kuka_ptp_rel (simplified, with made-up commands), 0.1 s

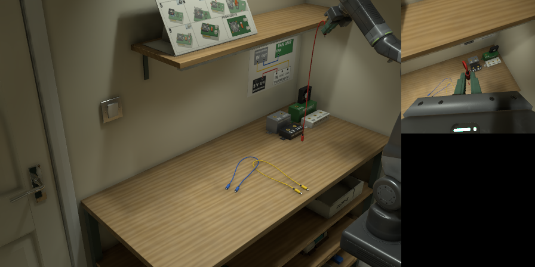R joints 9 8 44 -3 88 5, 511 -152 581, 63 -16 -76, -26 -97 -1, 10. Torso joints 413. Base. Camera -373 1338 1021, 64 -60 -48, -68 -73 0

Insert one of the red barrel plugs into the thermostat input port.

PTP_REL {A1 -0.01, A2 -0.74, A3 1.92, A4 -0.01, A5 -1.18, A6 0.08}
GRIP(0.0)
